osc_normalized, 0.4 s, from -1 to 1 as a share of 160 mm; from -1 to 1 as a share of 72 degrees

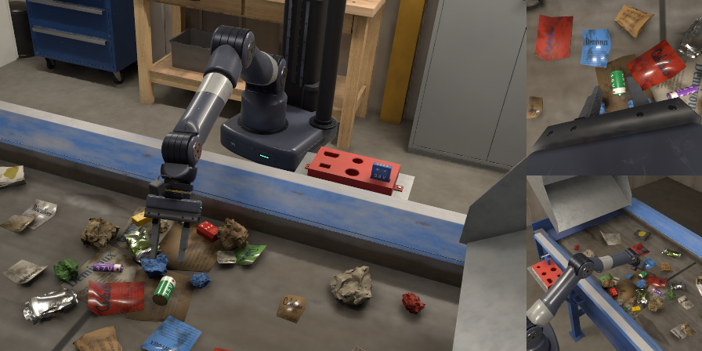R 783 243 100, 53 26 -81, 48 -88 3, 47. Camera 1481 904 914, -71 -45 -54, -56 83 5

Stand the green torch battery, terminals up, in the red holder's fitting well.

[0.054, -0.025, -0.048, 0.019, 0.009, -0.020, 0.15]
